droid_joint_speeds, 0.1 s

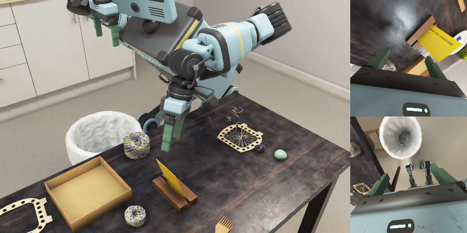R joints 166 -3 -69 72 -61 115 -92, 428 62 257, 0 0 -100, 0 -100 0, 110. L joints 50 133 -10 108 121 -61 134, 492 509 116, 32 12 -94, 78 53 33, 94. Torso joints 141. Camera 891 1022 644, -51 -64 -57, -78 62 0

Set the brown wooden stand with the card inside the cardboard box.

[0.00, -0.01, 0.00, -0.02, -0.01, 0.00, -0.01, 0.00, -0.61, 0.03, 0.53, -0.22, -0.26, -0.36, -0.21, 0.15, -0.001]
